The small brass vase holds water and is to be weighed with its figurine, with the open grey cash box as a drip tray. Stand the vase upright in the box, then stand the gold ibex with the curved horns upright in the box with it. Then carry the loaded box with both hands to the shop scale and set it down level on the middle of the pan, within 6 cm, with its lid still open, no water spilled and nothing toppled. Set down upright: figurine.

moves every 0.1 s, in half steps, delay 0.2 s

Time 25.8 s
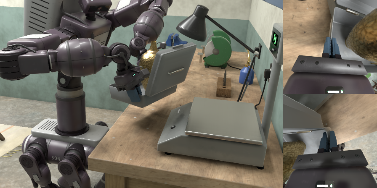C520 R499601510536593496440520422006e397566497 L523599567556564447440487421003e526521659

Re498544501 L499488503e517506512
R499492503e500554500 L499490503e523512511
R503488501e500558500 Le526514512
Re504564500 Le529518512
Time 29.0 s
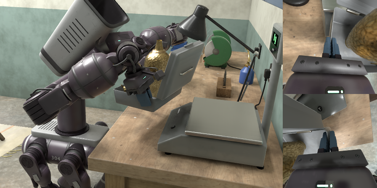C520 R510596487536593502453520414006e420600491 L525594547563564456453488413003e545565640

R580490464507486496500 L548490471491486500500e494510487
R581490475507486496500 L553488480491486500500e499502498
R584492480507486496500 L555488486491486500500
R587492481507488496500 L560490486491488500500
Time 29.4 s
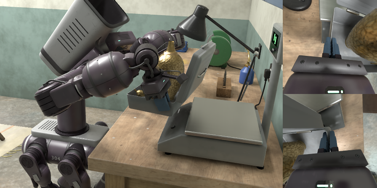C520 R527596479535593506463520409006e432591490 L535593540568564464463487408003e543568635

R588492483507490496500 L565490487490490498500
R584490485507490496500 L565488487492490497500
R584490485507492496500 L568488488492492497500
R586492484507492496500 L571490485493492499500
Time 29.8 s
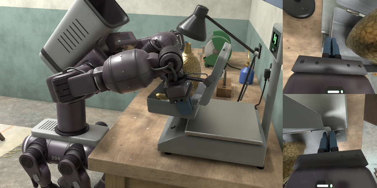C520 R543596475535593509469520407006e447580492 L547594537570564468469487406003e543570634

R586490484508494498500 L573490486491494500500
R585490482507494496500 L573488486490494498500
R576492482507496496500 L571492485492496497500e496500497
R565500483 L562498485e494492496
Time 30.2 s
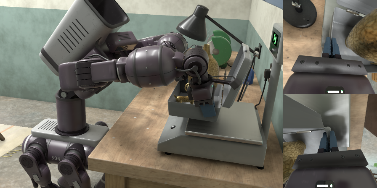C520 R560596472535593511474521406006e465571499 L561594534571564472474487404003e543572633

R541510488 L540506491e500498500
R518518495 L517514498e506504504
R502514499 L503512501
R496506500 L496502502
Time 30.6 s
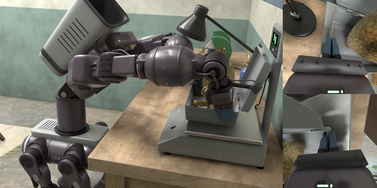C520 R571601469535593511475521405006e478569504 L571598531572564473475487404003e541573631

R496504500 L499502503
hold
hold
R497508499506500499519 L502504499493500499522
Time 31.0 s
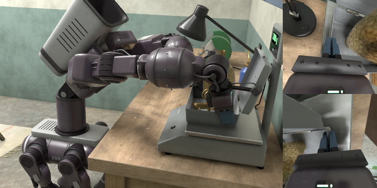C520 R571601470535593511475521405006e478570504 L571598531572564473475487404003e541573631

hold
hold
hold
R500502500508500498500 L502500499
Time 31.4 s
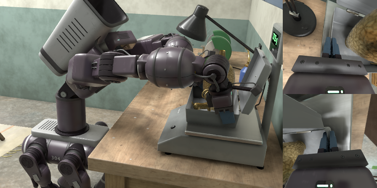C520 R571601470535593511475520405012e479570504 L570598532572564472475487404011e542573631

R500492500
L504498500
R497494499 L503496501
R496492500 L503490501497500495500
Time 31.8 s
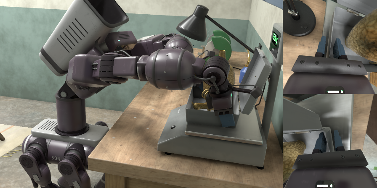C520 R570601470536592514475524406025e479570504 L570598531572563471475485404025e542573632

R492484497 L498482501496498488500
R484470495 L491464504494498479500
R477458489 L479452508493496472500
R470450486 L464448518494496474500e501478511
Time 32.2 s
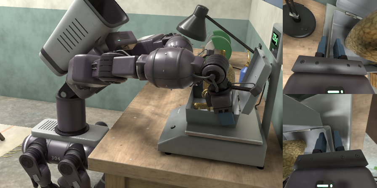C520 R569598469536592514475524406025e478570504 L570595532577557470475484405025e542571633

R469450482 L449456523494496479500e504484512
R469456478 L441468530495498487500e505484511
R470460477 L437474530
R471466479 L433478531
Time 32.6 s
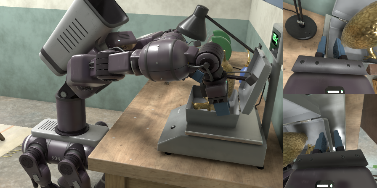C520 R562588465536592514475524406025e475567504 L560586537585543470474484405025e543567635

R474470479 L437484530502500504500
R480476483 L451490522503500505500
R487482488 L465494515503500505500
L482498509502500504500
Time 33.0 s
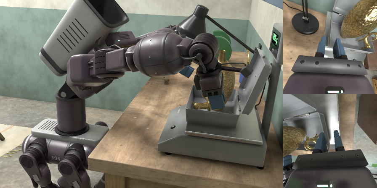C520 R558583461536592514475524406025e475566504 L549583542584544470474484405025e542563637

hold
R500500500
hold
hold
